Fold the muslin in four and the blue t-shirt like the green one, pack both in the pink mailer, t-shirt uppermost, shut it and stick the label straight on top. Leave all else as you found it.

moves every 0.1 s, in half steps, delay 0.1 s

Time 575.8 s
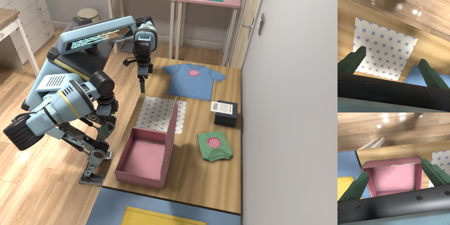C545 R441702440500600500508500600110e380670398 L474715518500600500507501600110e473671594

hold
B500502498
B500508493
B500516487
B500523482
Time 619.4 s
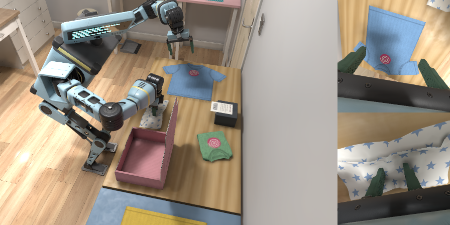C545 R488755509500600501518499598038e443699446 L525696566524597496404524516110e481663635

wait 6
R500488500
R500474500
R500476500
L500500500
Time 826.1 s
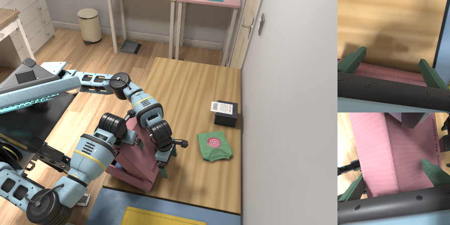C545 R462711422514592538594500466110e417684338 L508744414521597491465499406109e452686481

R498508500501500508500
R496510503500500500500
R492512503499500494500
R485518505497500492500
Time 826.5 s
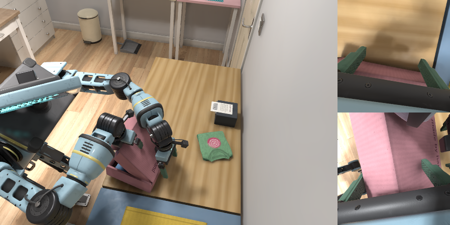C545 R462712422518591537594495466110e416684338 L508744414521597491465499406109e452686481

R479524508494498491500
R479524508496498490500
R481520507497500492500e495496493
R485518505497500494500
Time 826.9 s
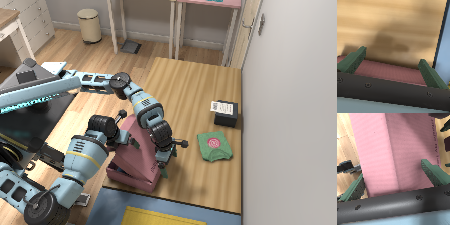C545 R458716423527590533593485466110e415684336 L508744414521597491465499406109e452686481

R487516504497500496500
R489514504499500496500
R490512504500498498500
hold
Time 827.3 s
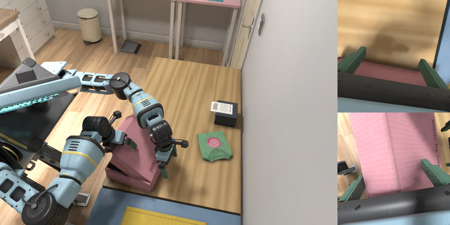C545 R456719424532589531592479466110e414683335 L508744414521597491465499406109e452686481

hold
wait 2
R500506502500500502500
R502508502500500500500
R507510503498500498500
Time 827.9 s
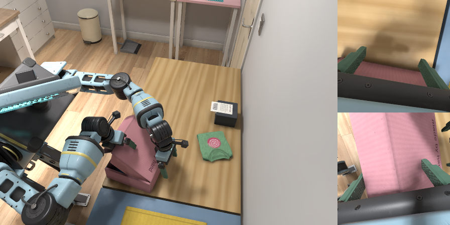C545 R455719424533589531592478467110e414683335 L508744414521597491465499406109e452686481

R511512502498500498500
R511512502500500498500
R511512502500498498500
R511512502497498496500
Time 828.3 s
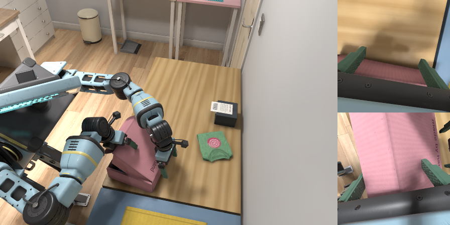C545 R457721425536588530591474467110e415683336 L508744414521597491465499406109e452686481

R511512502
R510510500500500498500
R510512500499500496500
R511512502499500496500
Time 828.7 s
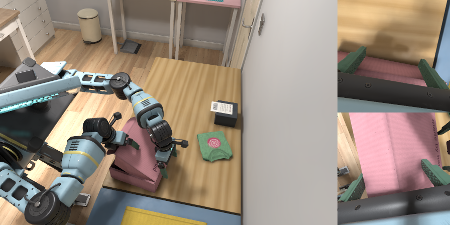C545 R459722425539588528590470468110e416684336 L508744414521597491465499406109e452686481

R511510502500500498500
R510510500498500498500
R510510500497500496500
R510510500
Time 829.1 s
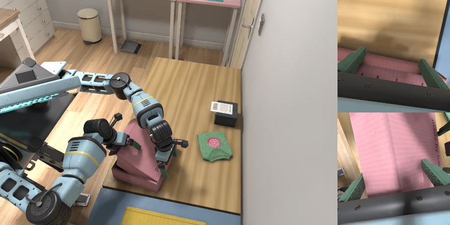C545 R461724425542586527589467468110e416685337 L508744414521597491465499406109e452686481

R510508500500500498500
R508508501
R506506501
hold
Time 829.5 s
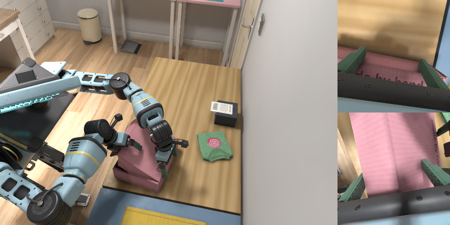C545 R462725425545585526588464468110e416685337 L508744414521597491465499406110e452686481

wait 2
R506504499500500500500
R506504499498502498500
R506504497
R506504497498502498500
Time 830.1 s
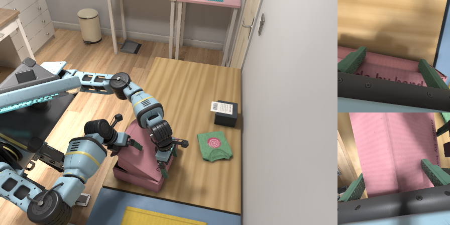C545 R462725425546585525587463468110e417685337 L508744414521597491465499406110e452686481

R507504495498502498500
R509504494498502498500
R513504494498500498500
R515506495498500498500
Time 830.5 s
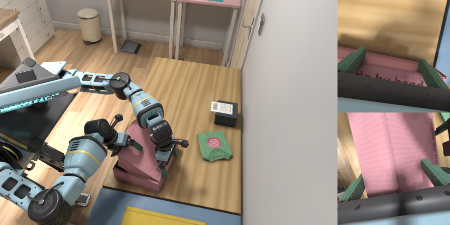C545 R463726425547585524586461468110e417685338 L508744414521597491465499406109e452686481

R515508495
R515510495
R515512493
R515512493
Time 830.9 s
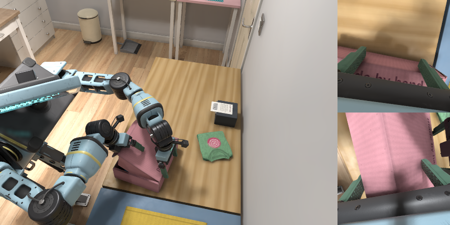C545 R465726424548585523586459469110e417685338 L508744414521597491465499406109e452686481

R515512493
R515512493
R517514493503502506500
R500502500502500502500 L502502500500500500500
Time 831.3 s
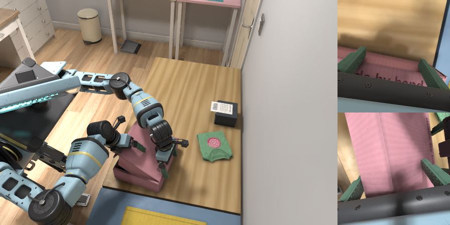C545 R466727423549584522586459469110e417686338 L508743414522597491465499406109e452686481

R496504503
hold
R500502500503500504500
R502502500
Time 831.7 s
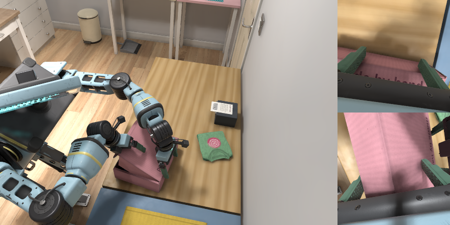C545 R466727423549584522585458469110e417686338 L509744414522597491465499406109e452686481

hold
R500504500503500504500
R496500503502500502500
R494498503502500500500
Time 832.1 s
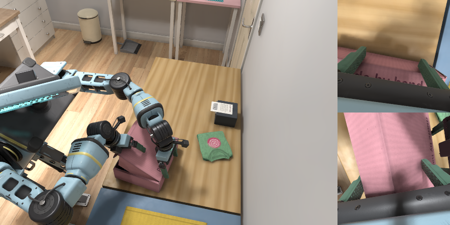C545 R466727423549584523585459468110e417686338 L509744414522597491465499406110e452686481

R492494503500498498500
R492492503
R492490503
R494490503
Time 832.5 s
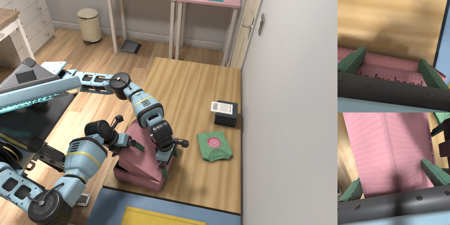C545 R465726424550583523585457469110e417685337 L509744414522597491465499406109e452686481

R494492503
R492492503
R492492503
R492492503
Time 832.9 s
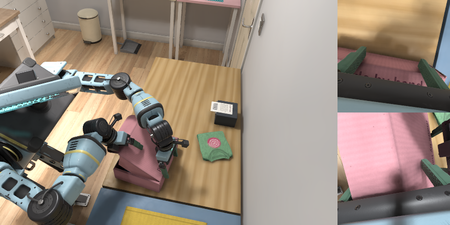C545 R463724425550584523585458469110e417684338 L509744414522597491465499406109e452686481

R492492501
R492492501
R492494503
R490494504503500504500
